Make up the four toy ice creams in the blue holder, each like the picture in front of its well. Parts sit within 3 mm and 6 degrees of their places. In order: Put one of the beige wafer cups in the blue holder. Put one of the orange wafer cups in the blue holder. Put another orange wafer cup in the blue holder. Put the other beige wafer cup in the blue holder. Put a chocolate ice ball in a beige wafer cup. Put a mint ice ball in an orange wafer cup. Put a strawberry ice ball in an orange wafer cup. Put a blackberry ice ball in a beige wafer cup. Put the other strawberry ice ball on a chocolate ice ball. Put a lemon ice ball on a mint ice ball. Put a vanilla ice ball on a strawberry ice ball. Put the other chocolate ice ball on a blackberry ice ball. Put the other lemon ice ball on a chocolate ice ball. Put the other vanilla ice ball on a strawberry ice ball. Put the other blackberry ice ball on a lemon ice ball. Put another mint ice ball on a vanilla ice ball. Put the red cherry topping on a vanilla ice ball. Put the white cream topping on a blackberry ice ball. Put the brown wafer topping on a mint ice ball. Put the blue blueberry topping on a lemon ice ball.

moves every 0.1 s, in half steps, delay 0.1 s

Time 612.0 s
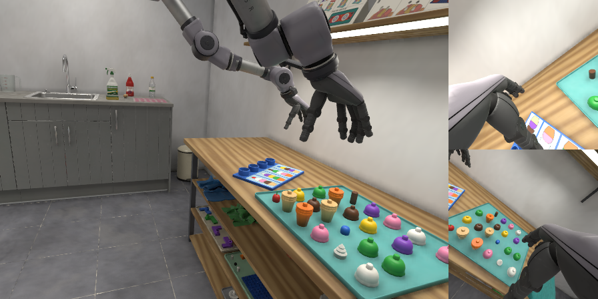C516 R557532395500600500593500537096t515488623i526605624m505606625r484606622l460602603e477442346 L582552535500600500407500463096t515512623i526395624m505394625r484394622l460398603e480480530

hold
L490506512500496500500
L473514533500490502500
L449524559502482502500
L428532578502476502500
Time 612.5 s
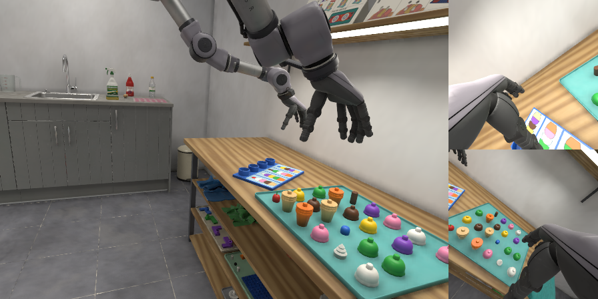C516 R557532395500600500593500537096t515488623i526605624m505606625r484606622l460602603e477442346 L578553540499600500409499458096t515512623i526395624m505394625r484394622l460398603e477482531

L406536590504472504500
L390532599506468504500
L374524599506466502500
L368514593508468502500
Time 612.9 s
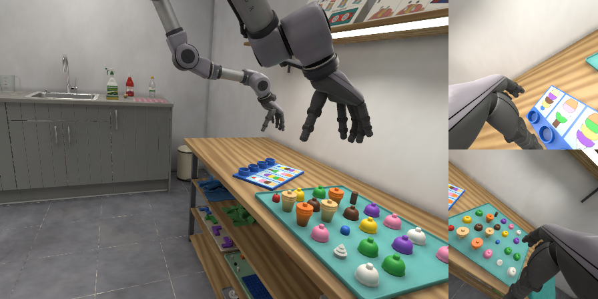C516 R557532395500600500593500537096t515488623i526605624m505606625r484606622l460602603e477442346 L556560561497600503421499439096t515512623i526395624m505394625r484394622l460398603e461492535

L360502585512470502500
L358490575512472502500
L350476565514474500500
L347458552514476498500
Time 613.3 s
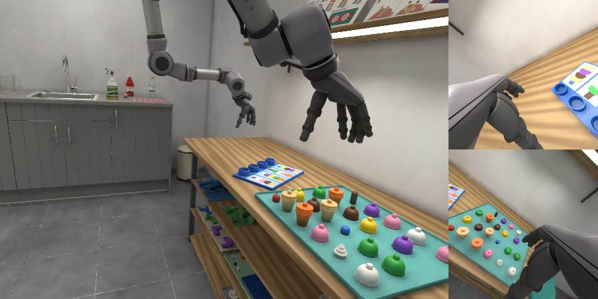C516 R557532395500600500593500537096t515488623i526605624m505606625r484606622l460602603e477442346 L526560578495599509436504423096t515512623i526395624m505394625r484394622l460398603e435499539

L349442534514478496500
L356428517514482494500
L372422499512488494500
L388420485510492494500
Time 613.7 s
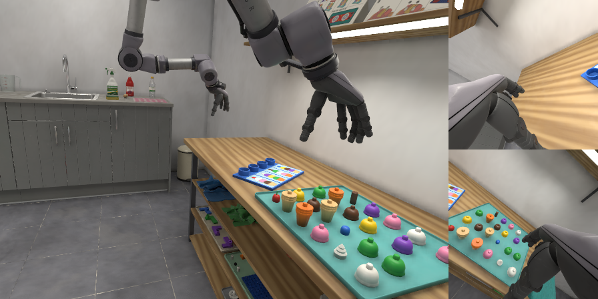C516 R557532395500600500593500537096t515488623i526605624m505606625r484606622l460602603e477442346 L494546585498598519448515416096t515512623i526395624m505394625r484394622l460398603e404496545

L420434480506494496500
L446452481504496496500
L472474489
L490492496
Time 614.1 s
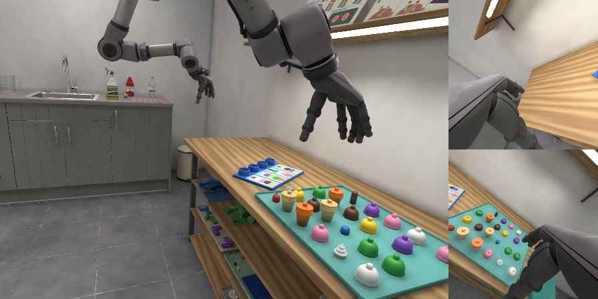C516 R557532395500600500593500537096t515488623i526605624m505606625r484606622l460602603e477442346 L478533581501597523452521415096t515512623i526395624m505394625r484394622l460398603e383487549

hold
hold
L500500500
B500499502
B499498507
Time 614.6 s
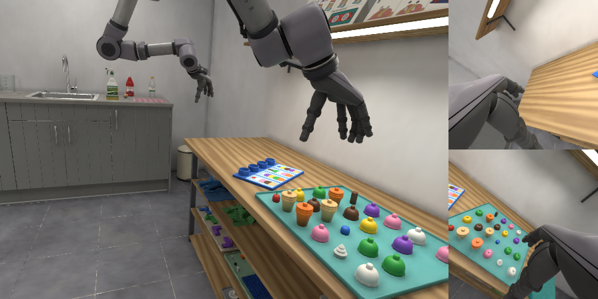C516 R557532395500600500593500537096t515488623i526605624m505606625r484606622l460602603e477442346 L478533581501597523452521415096t515512623i526395624m505394625r484394622l460398603e382486549

B497495515
B496493523
B495490531
B494488538
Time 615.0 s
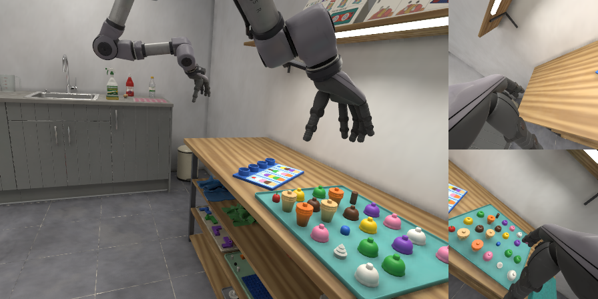C516 R559532397500600500592500540096t515488623i526605624m505606625r484606622l460602603e482442345 L474533581500597523455521413096t515512623i526395624m505394625r484394622l460398603e379486545

B493485545
B492483551
B492482557
B491481562
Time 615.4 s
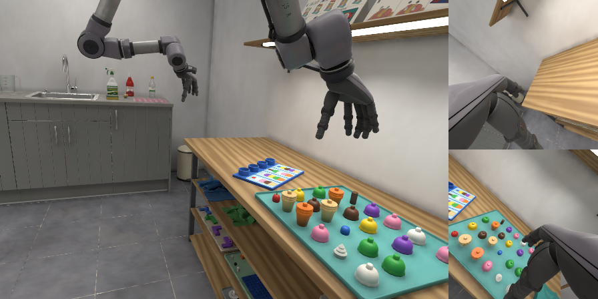C516 R567532406500600500586500551096t515488623i526605624m505606625r484606622l460602603e498442346 L461533578497597523465521408096t515512623i526395624m505394625r484394622l460398603e370486530

B490478568
B489476572
B489476574
B489475579
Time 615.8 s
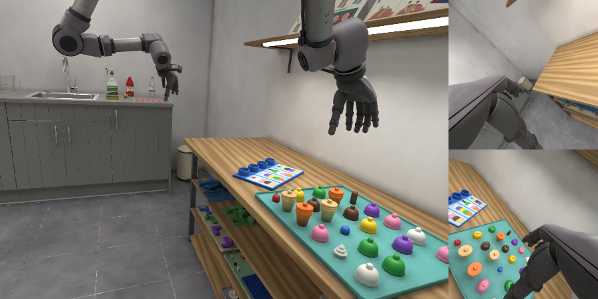C516 R579532425500600499573500568096t515488623i526605624m505606625r484606622l460602603e522442350 L438533570492597522486520403096t515512623i526395624m505394625r484394622l460398603e360486506

B489474581
B489472583
B488472584
B488473584
